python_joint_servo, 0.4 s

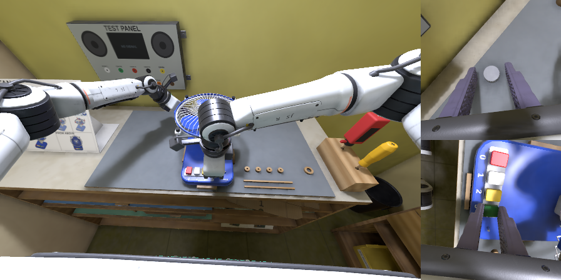R joints 98 13 -102 111 -96 79 9, 379 3 68, 16 1 -99, 99 0 16, 24. L joints 88 25 -110 52 -60 37 -31, 718 136 40, 44 -43 -79, -71 -71 0, 49. Torso joints 355. Camera 147 3 490, 65 3 -76, 4 -100 0
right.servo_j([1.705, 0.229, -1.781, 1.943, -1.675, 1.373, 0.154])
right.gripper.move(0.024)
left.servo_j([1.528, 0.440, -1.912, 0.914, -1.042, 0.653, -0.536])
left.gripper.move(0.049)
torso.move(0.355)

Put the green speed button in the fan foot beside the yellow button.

right.servo_j([1.702, 0.229, -1.785, 1.942, -1.675, 1.372, 0.153])
right.gripper.move(0.000)
left.servo_j([1.522, 0.432, -1.910, 0.903, -1.041, 0.651, -0.540])
